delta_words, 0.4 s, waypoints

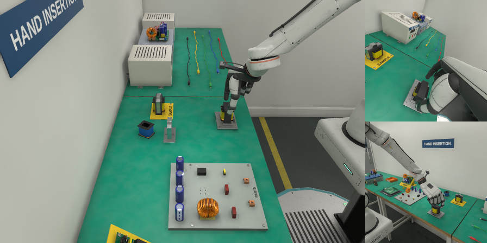R 183 599 929, -17 99 0, 1 1 100, 54, tips 21 15 177, 22 118 178, 9 61 100, -14 57 87, -31 56 78. Camera 690, 1 60 80, 100 -1 0

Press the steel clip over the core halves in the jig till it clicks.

R left 65 up 27 near 25 tipright 3 open 1t500499500i500500500m500501505r500500505l501499505
